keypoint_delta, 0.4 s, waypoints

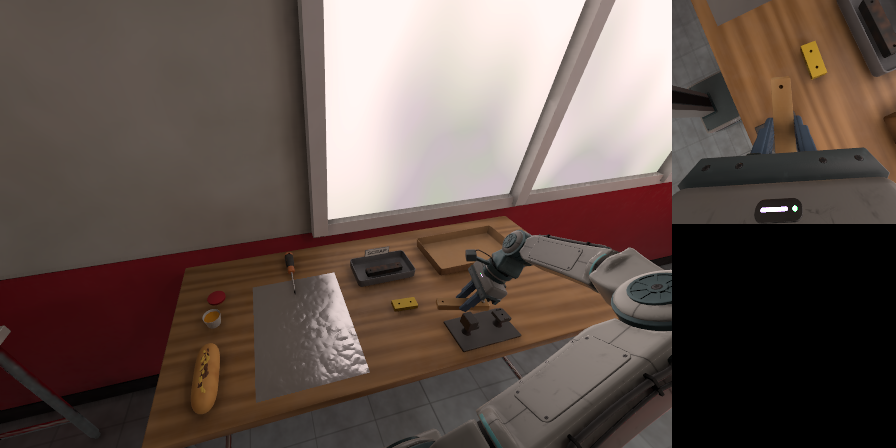R 360 644 533, -41 91 2, 8 1 100, 27. Base. Camera 768, 0 57 82, 100 0 0

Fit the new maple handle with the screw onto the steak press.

R595509511510502509498502455 B500500500
